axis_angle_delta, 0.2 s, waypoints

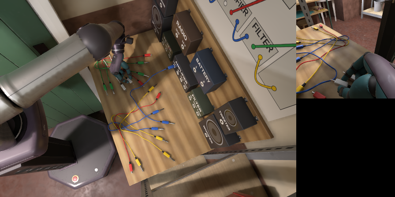R 486 134 41, 34 -55 -77, -85 -53 0, 2, tips 16 35 124, 16 59 125, 7 45 62, -10 43 56, -22 41 51. Base. Camera 404 -233 892, 15 27 -95, 92 -38 4

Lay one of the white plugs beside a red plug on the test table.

position: 1.2 1.2 2.1; rotation: -0.02 -0.05 1.00 8.6; gripper: 0.0; thumb: 0.1 0.8 -0.2; index: 0.1 -0.8 -0.2; middle: 0.0 0.0 0.0; ring: -0.1 0.1 0.0; little: 0.1 -0.1 0.1
